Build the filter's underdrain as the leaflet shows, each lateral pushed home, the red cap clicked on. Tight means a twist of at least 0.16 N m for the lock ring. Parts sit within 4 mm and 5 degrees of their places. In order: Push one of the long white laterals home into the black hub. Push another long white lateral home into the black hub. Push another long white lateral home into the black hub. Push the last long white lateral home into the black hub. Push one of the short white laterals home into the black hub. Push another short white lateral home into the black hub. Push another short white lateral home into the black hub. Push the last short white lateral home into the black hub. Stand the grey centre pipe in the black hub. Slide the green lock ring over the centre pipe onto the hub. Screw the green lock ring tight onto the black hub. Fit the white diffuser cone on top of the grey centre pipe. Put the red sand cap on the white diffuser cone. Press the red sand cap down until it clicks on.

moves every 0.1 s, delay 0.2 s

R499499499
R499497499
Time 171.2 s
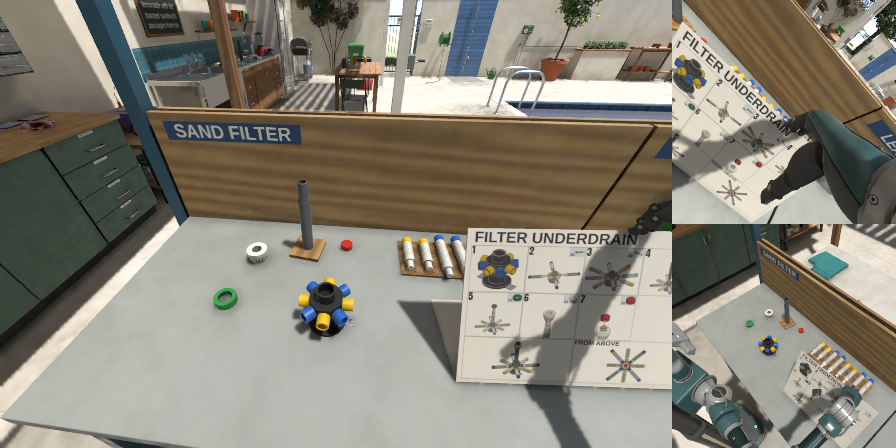C538 R629567319500600500488500599096t515488623i521606624m504606625r487607622l472604602e618542218

R499492500e500493501
R498485500e500485501
R498477499e500481501
R498475499e501482502
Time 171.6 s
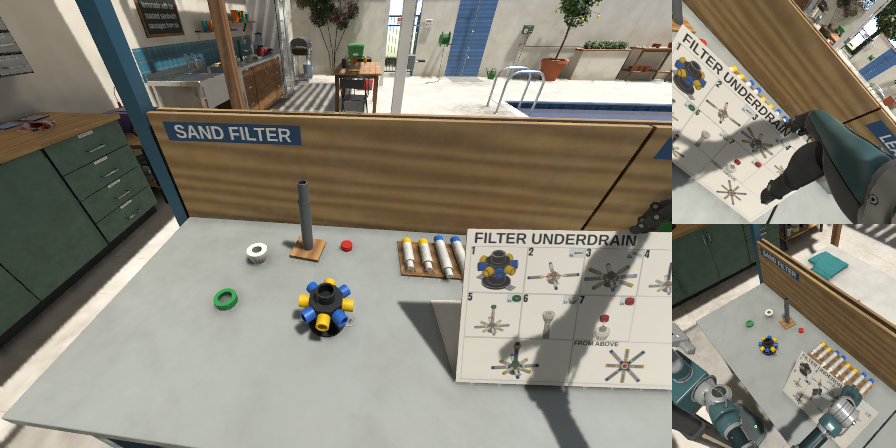C538 R629567319500600500488500599096t515488623i521606624m504606625r487607622l472604602e618542218

R499475499e501481502
R499476500e501478502
R499475500e500476501
R499477500e500477501
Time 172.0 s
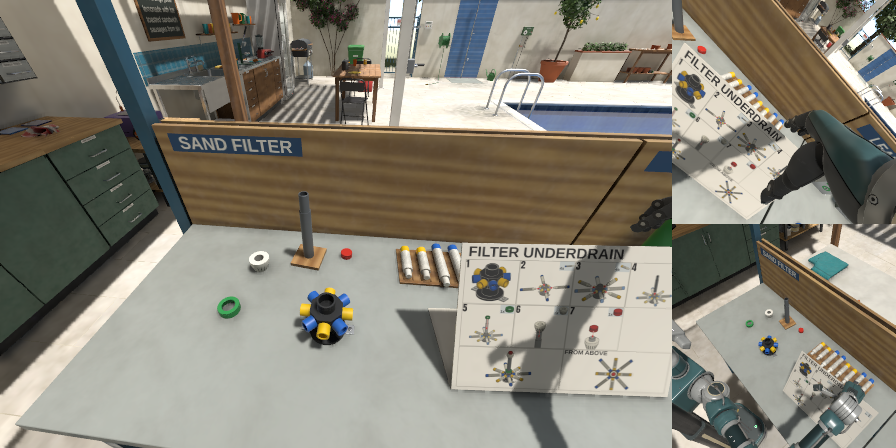C538 R629566319500600500488500599096t515488623i521606624m504606625r487607622l472604602e618543219

R499478499e500478500
R499478499e500479500
R498478499e500480501
R498481499e500482501
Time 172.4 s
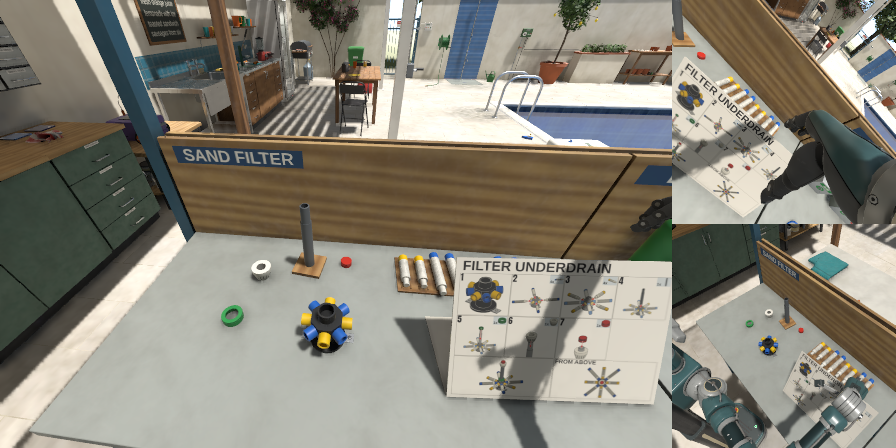C538 R629566319500600500488500599096t515488623i521606624m504606625r487607622l472604602e618543219

R499482499e501483500
R499483499e500481500
R499487500e500482499
hold
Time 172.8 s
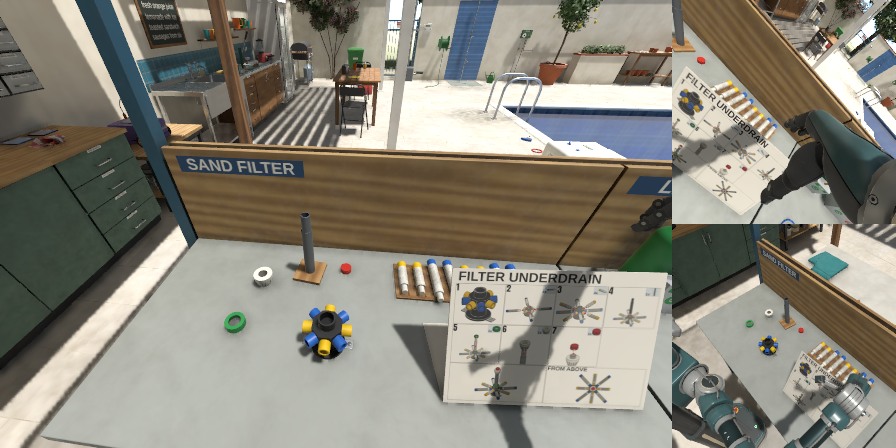C538 R629566319500600500488500599096t515488623i521606624m504606625r487607622l472604602e618543218

hold
hold
hold
hold
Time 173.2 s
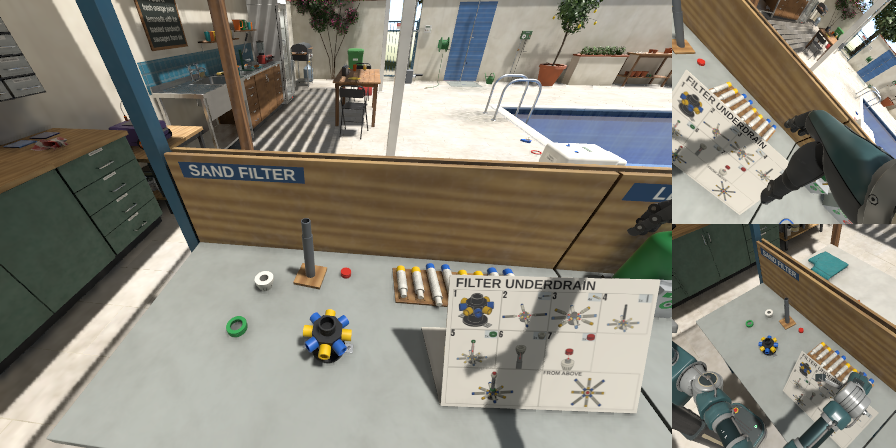C538 R629567319500600500488500599096t515488623i521606624m504606625r487607622l472604602e618541218

hold
R498499499 B501496504
B501490511
B503482519
B504476526
B505469532
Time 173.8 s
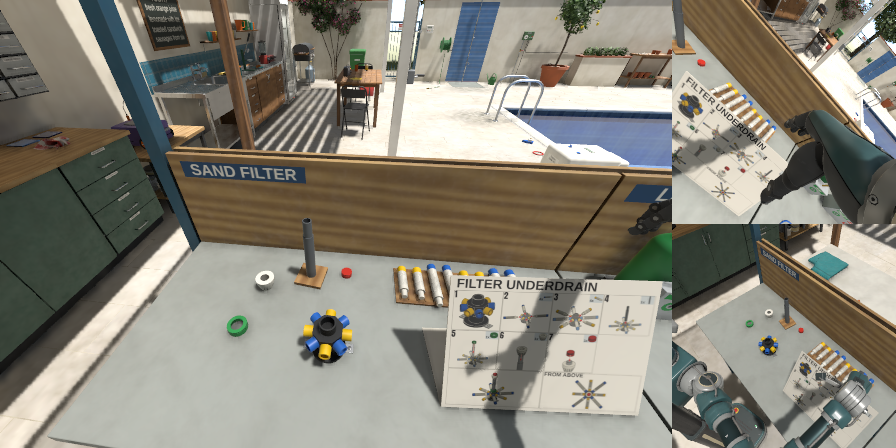C538 R629567319500600500488500599096t515488623i521606624m504606625r487607622l472604602e619541218

B506464537
B507460542
B508458545
B508456548
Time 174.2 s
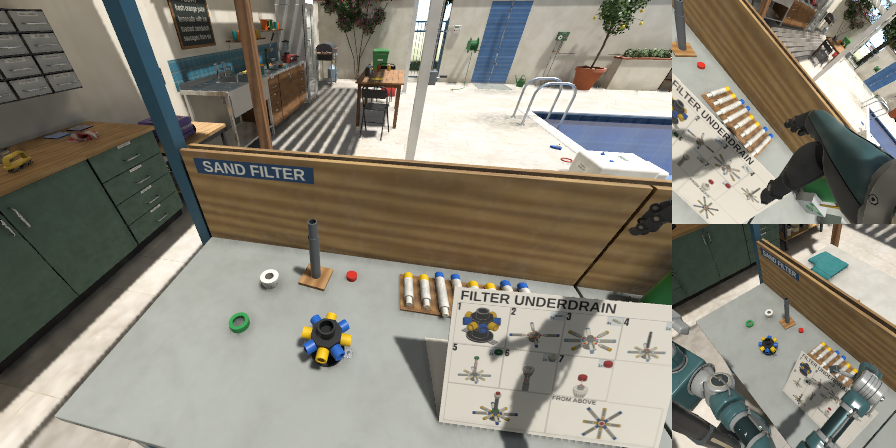C538 R629567319500600500488500599096t515488623i521606624m504606625r487607622l472604602e618542218

B509454549
B509454549
B509456547
B508458544
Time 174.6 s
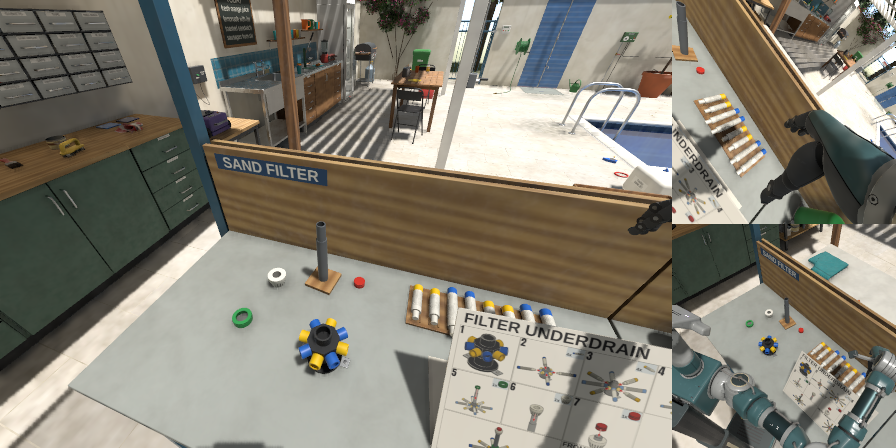C538 R629567319500600500488500599096t515488623i521606624m504606625r487607622l472604602e618541218

B507462541
B505466536
B504472531
B504477524
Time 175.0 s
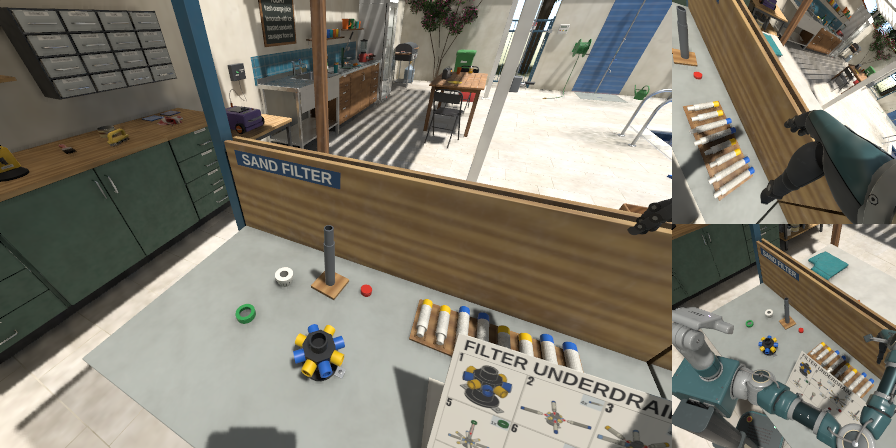C538 R628567319500600500488500599096t515488623i521606624m504606625r487607622l472604602e617541218

B503484517
B502491510
hold
hold
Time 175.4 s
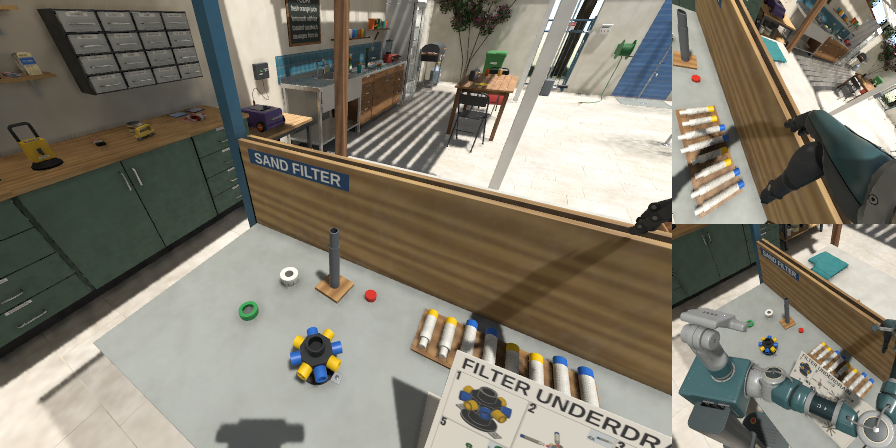C538 R628567319500600500488500599096t515488623i521606624m504606625r487607622l472604602e617541218

hold
hold
hold
hold
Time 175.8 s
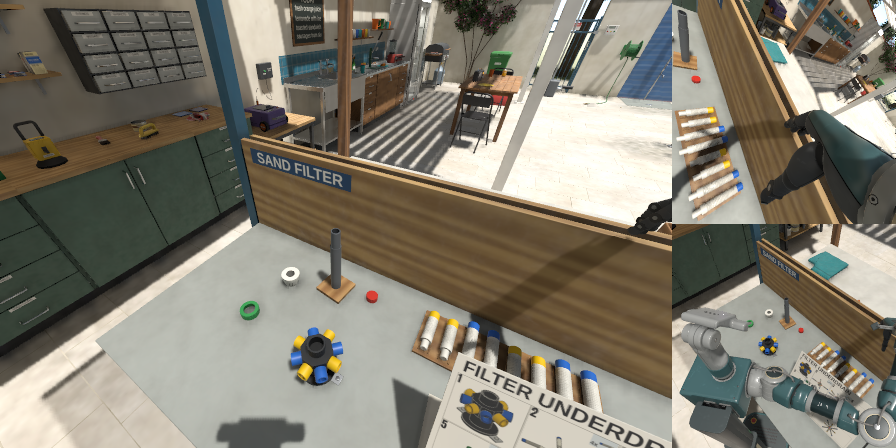C538 R628567319500600500488500599096t515488623i521606624m504606625r487607622l472604602e618541218

hold
hold
hold
Rr500499500
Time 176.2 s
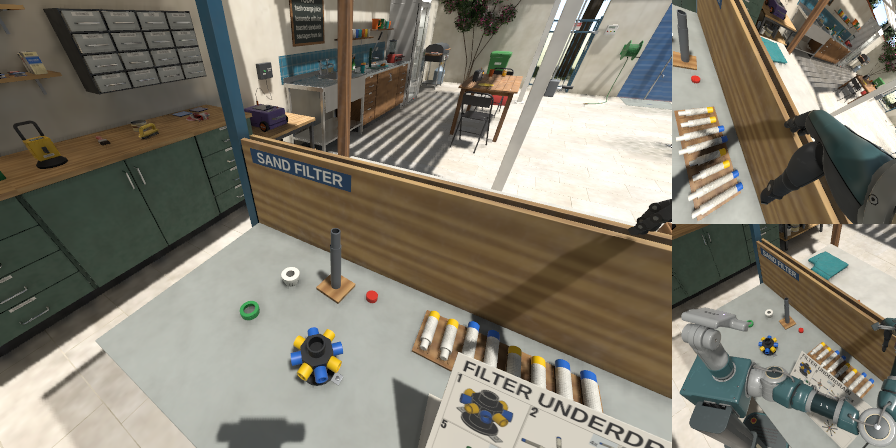C538 R629567319500600500488500599096t515488623i521606624m504606625r487607622l472604602e618541218

Ri501500500m501500500r500482501l500495503
Ri502500500r501452490l503467506
Ri502500500m502500500r502438461l507440489
Rr502457450l507443460
Rl502472455
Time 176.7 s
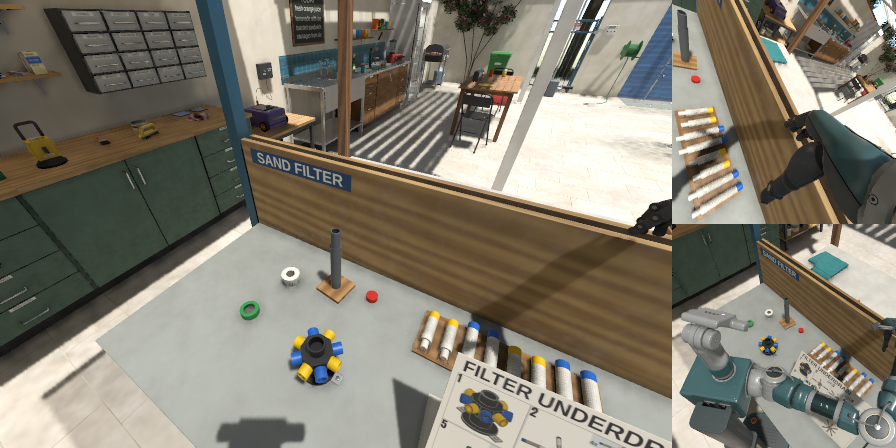C538 R629567319500600500488500599096t515488623i522605624m505606625r488583622l473593607e618541218

Rr501498481
Rl500503491
R499500499t500502501i500495501m500498500r500500495l501500496
R500503496499496500500t500507501i500489501m500492500l501499497
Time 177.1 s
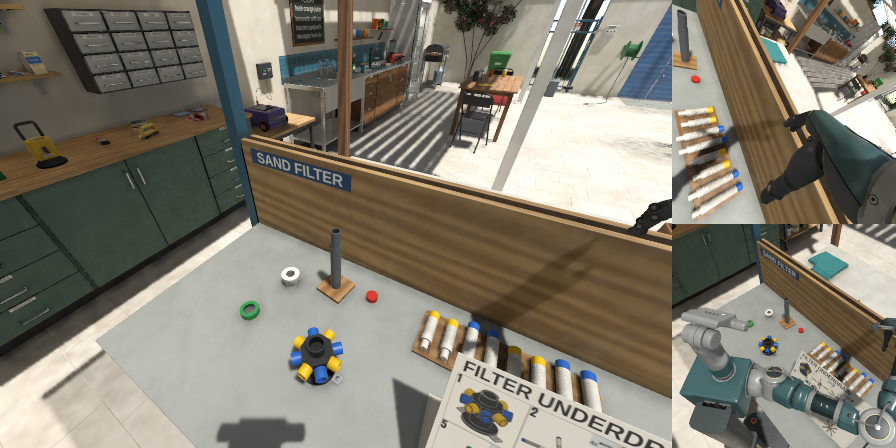C538 R629567319500600500488500599096t515488623i523606624m506606625r490540571l478539564e618541218

R500506492499491500500t500511501i501486501m500488500
R501513484497483499500t500513501i501488500m500488500
R503520476496475498500t500512500i500489500m500488500
R504528469495467498500t500512500i500489500m500488500
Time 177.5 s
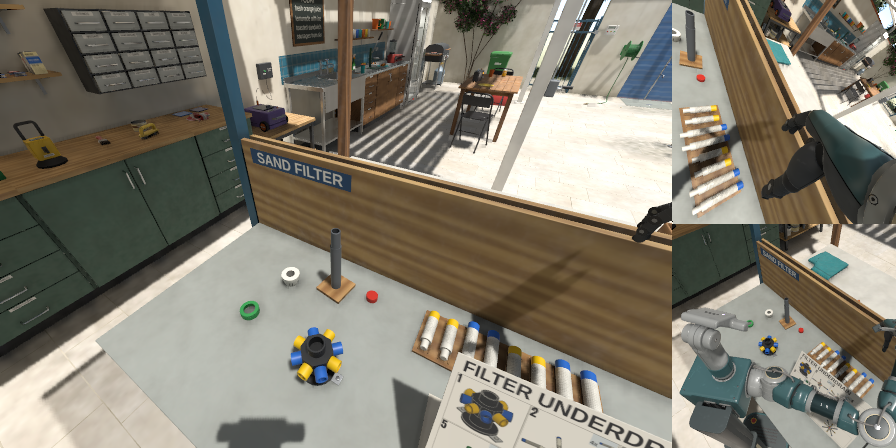C538 R629568317500600499483501598087t515495624i523594626m506599625r490540566l479539560e618542218

R505537465495462497500t500512500i500489500m500488500
R504548468495465497500t500512500i500488500m500488500
R503557474496472497500t500511500i500489500m500488500
R502563481497480497500t500509500i500494500m500490500
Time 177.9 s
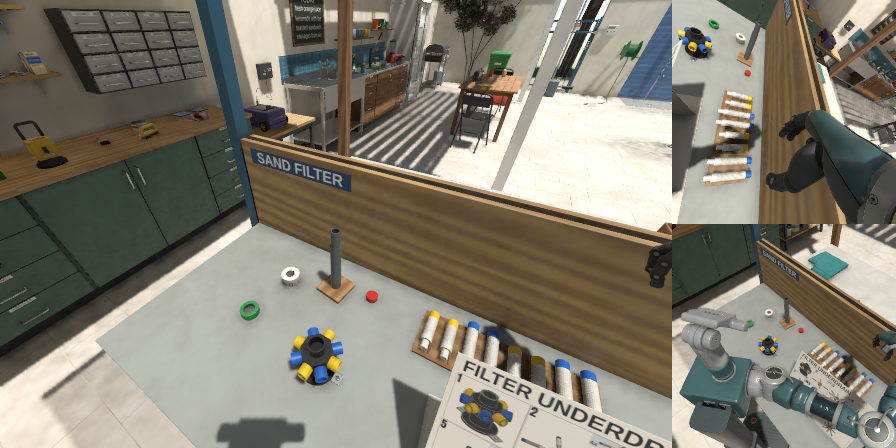C538 R631580306505600494444508582056t515510625i524580626m506583625r490540566l479539560e618544216

R501565486499485498500t500502500i500497500m500495500
R500566490499490499500t500503500m500497500
R499566493499493499500i500498500
R499566495500495499500t501512497i499493498m500494498r500500498l500500498
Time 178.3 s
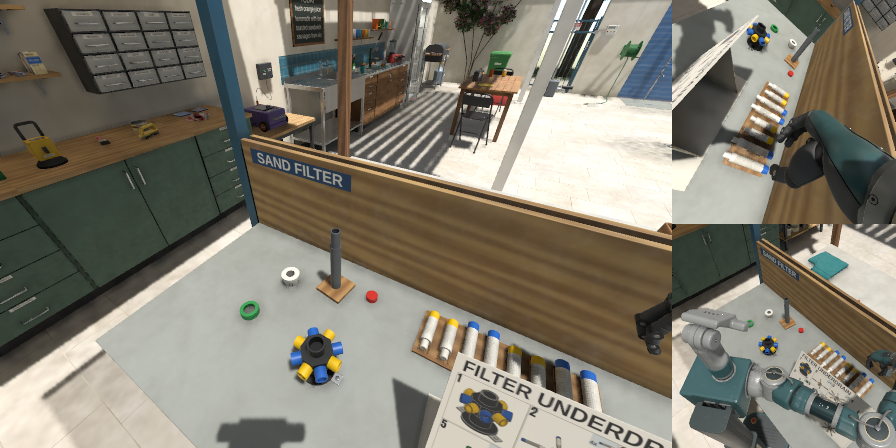C538 R632605297510599492421513560034t515521625i524570626m506571625r490540566l479539560e618546215

R499565497500496499500t500501500i500499500m500499500r501500500l500500499
R499560497t499500500i500502500m500501500r500500501l501500500
R499553498500499499500r500500501l500500501
R499539499t500499500
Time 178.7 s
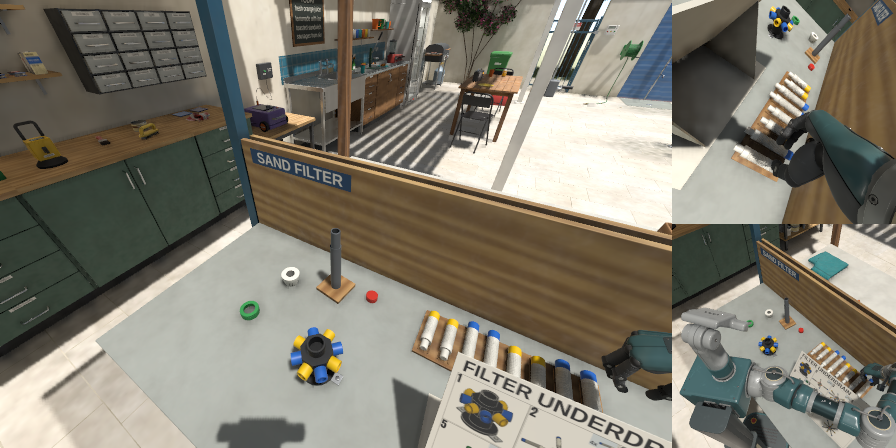C538 R632632295512599492417514553023t516528623i523565625m506567624r490540565l479539559e619550220

R499526499
R499513499
R499505499
hold
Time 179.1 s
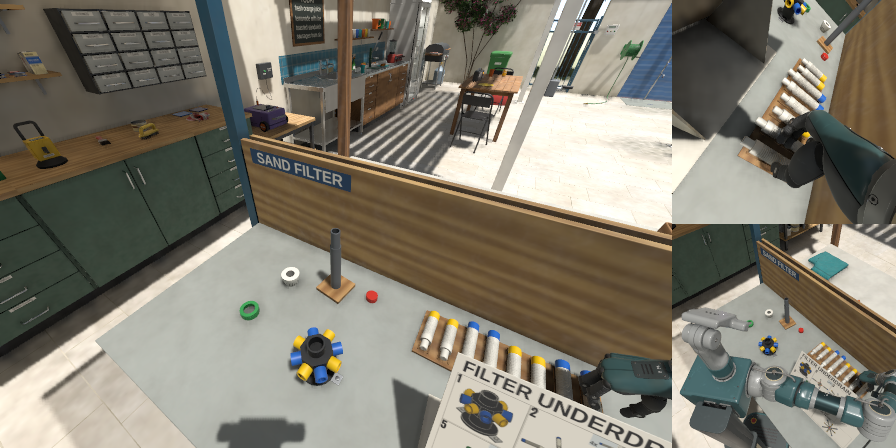C538 R632649295512599492416515552029t515525624i524569625m506569625r490540566l478539560e620553227

hold
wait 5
R497499499
hold
hold
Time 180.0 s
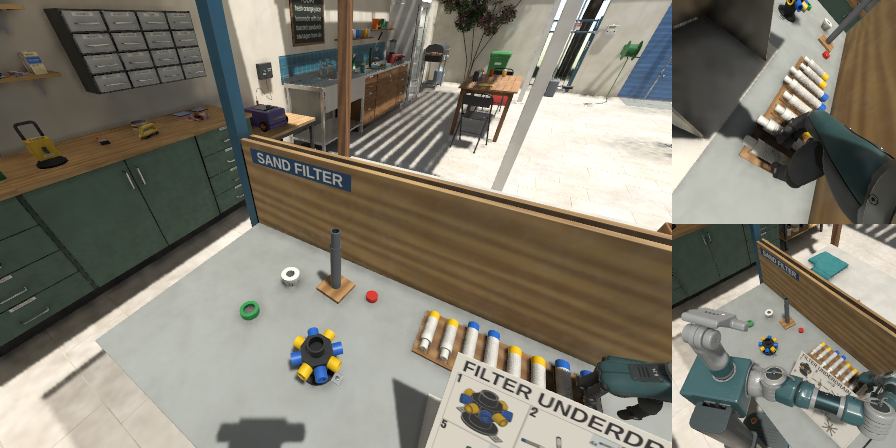C538 R633651295513599492416515552030t515524624i524569625m506569625r490540566l478539560e620553228

hold
R499506499500499500500
R499514500
R499519501
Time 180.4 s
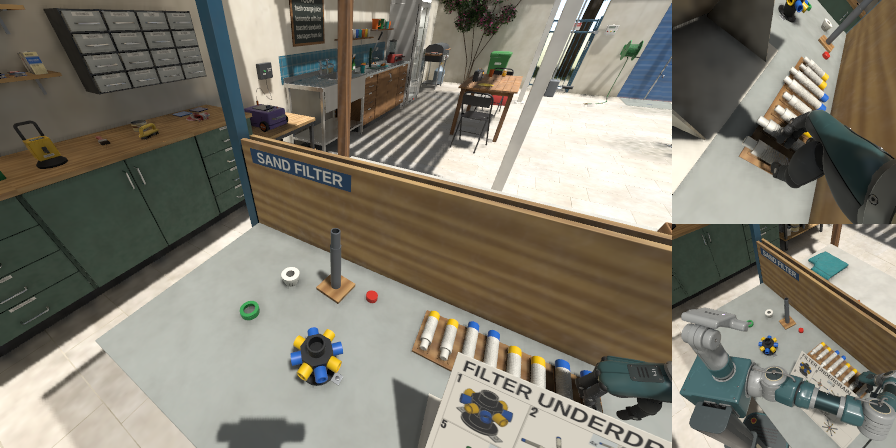C538 R632651295513599492416515552030t515524624i524569625m506569625r490540566l478539560e620553228

R499519500
R499515499
R498510499
R498506499
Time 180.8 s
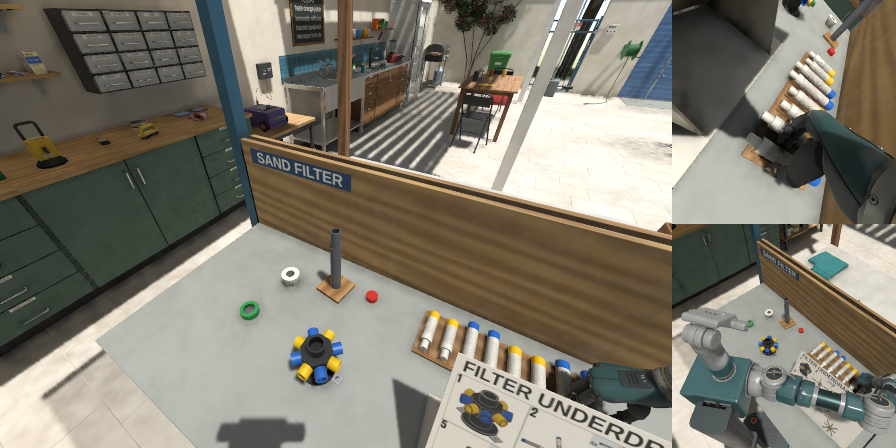C538 R632658295513599492416515552029t515524624i524569625m506568625r490540566l478539560e620555232

R498504500500499499500m501506502
Rm501508503
Rm501509503
Rm501510503
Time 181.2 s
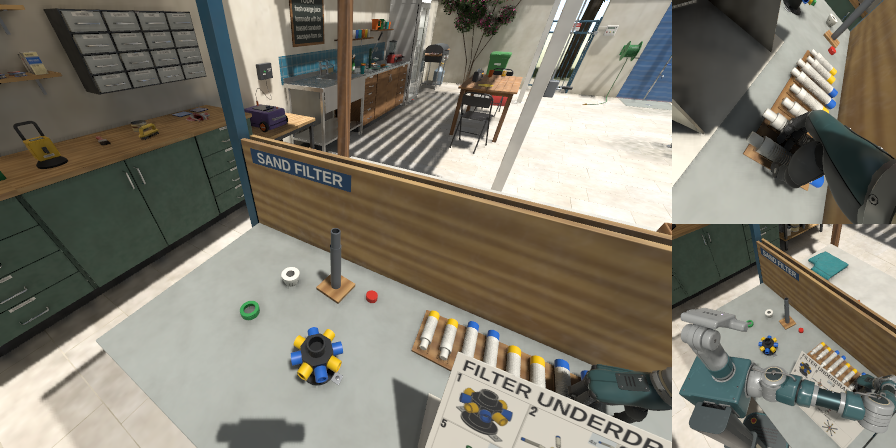C538 R633660295513599493416514552027t515524624i524569625m506564623r490540566l478539560e620556234

Rt500504500i500496500m500505502
Rm500504502
Rt500504500i500496500
Rt500499500i500495500
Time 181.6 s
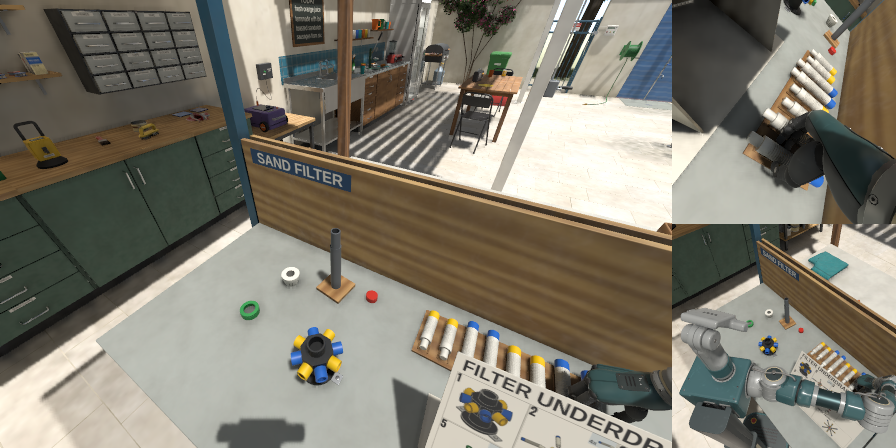C538 R633660295513599494416514552024t515526624i524567625m506564624r490540566l478539560e620556234

Rt499500500i501500500m500503502
Rt501511498i499496499m500499500r500500499l501500499
Rt502522493i498492497m500495498r500500497l501500497
Rt503529490i498487496m500491497
R497497499r500500497l501500497
R497487500m499490496r500500497l501501497
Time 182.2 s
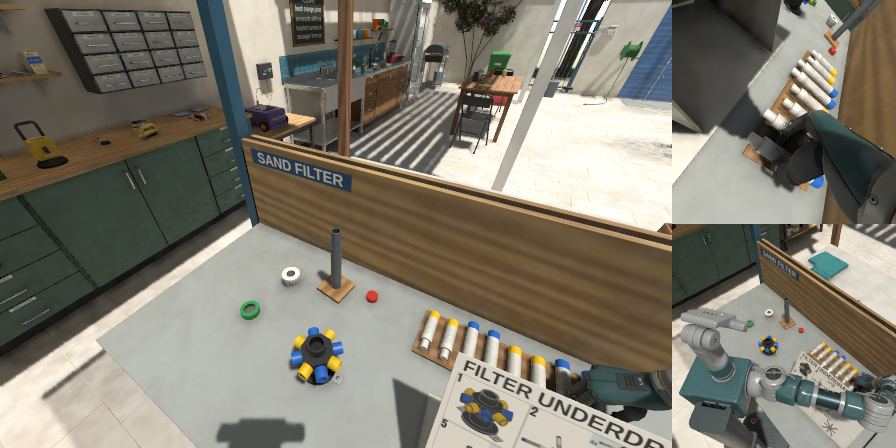C538 R633660295513599493415514551020t515528624i523564625m506562623r490540565l479539558e621556234

R493470501499498500500i498488496m499488495r500500497
R489451504500496500500r500500497l500500498
R480440507501493500500i498487495r500500497l500500498
R470439511501490500500
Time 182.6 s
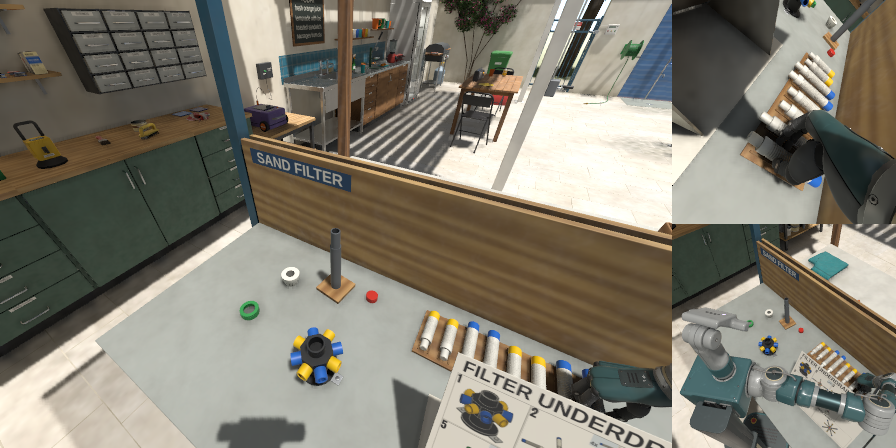C538 R632655295513599493415515550018t515530624i524564625m506563625r490540561l479540555e620554230

R458446516501485501500e499498492
R450455519501482501500i499488496r500501498l500501499e501504505
R443465521502479501500
R438473522502477501500
